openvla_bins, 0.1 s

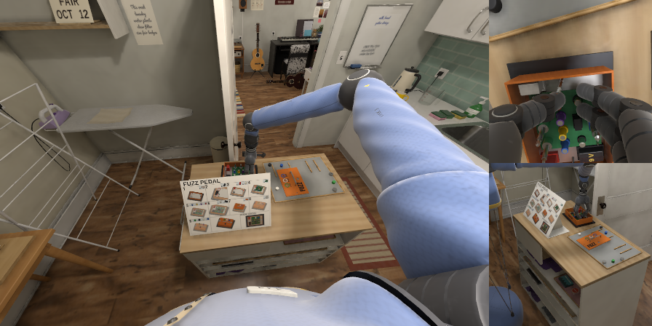R 36 47 1044, 0 69 72, -16 71 -68, 14, tips 0 -18 177, 15 17 178, -15 20 180. Base. Camera 862, 0 -68 -73

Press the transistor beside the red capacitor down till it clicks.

113 122 122 129 139 139 24 128 128 128 128 128 128 128 126 126 128 128 128
